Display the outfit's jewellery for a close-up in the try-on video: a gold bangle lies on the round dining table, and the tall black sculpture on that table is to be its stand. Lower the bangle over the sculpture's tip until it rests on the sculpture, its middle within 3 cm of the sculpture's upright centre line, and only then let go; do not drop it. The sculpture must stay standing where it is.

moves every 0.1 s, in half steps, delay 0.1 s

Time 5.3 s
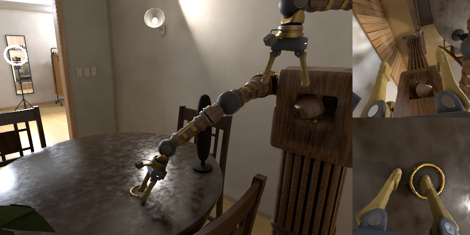C516 R467643459454588487472500596044e556548481 L581526425500600500429500570100e660470439

R585502546507482476500e500486496
R607502543511476469500e510484487
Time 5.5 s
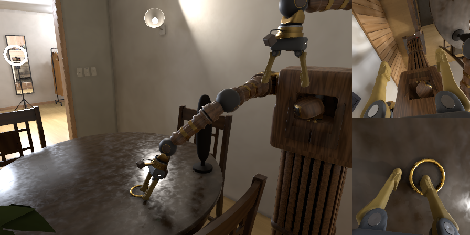C516 R471643462458590486469500595044e556544480 L581526425500600500429500570100e660470439

R620504536513470466500e517488482
R626504535513468466500e518492481
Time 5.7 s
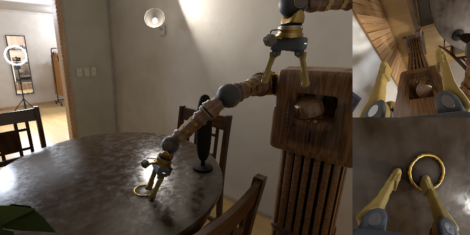C516 R479643464466593487463500593044e557539479 L581526425501600500429501570100e660470439

R621504532515464467500
R617504530516462470500
